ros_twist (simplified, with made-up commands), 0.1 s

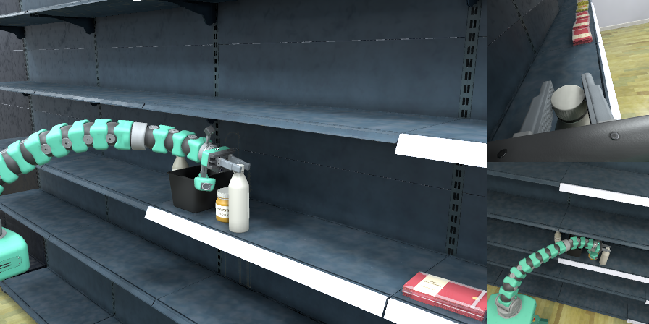R 516 -745 207, 0 -98 -20, -100 0 0, 32. Camera -603 -1616 541, 77 60 -22, 61 -79 0

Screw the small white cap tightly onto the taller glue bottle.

twist: {linear: {x: 0.002, y: 0.000, z: 0.000}, angular: {x: 0.03, y: 0.03, z: -0.20}}
gripper: {position: 0.023}
